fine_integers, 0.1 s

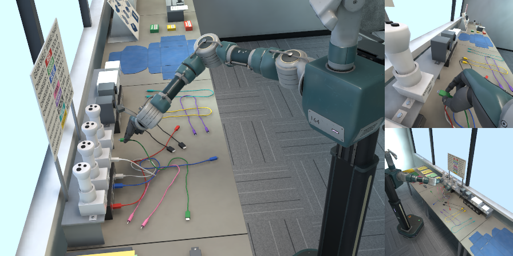R 459 -630 141, 42 -27 -87, -53 -85 0, 3, tips 16 34 124, 16 59 125, 6 45 63, -10 43 56, -22 42 51. Base. Camera 1038 721 1168, -45 -69 -57, -82 58 -5
45935,-62957,14054,27880,-8069,7487,261,1606,3414,12372,1570,5885,12537,613,4465,6274,-1003,4291,5590,-2201,4210,5100,0,0,0

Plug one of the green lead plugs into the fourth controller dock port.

46017,-63032,14003,27881,-8029,7495,0,1659,4101,12188,1696,5175,12301,607,4467,6266,-1017,4270,5593,-2165,4215,5115,7,-2,0
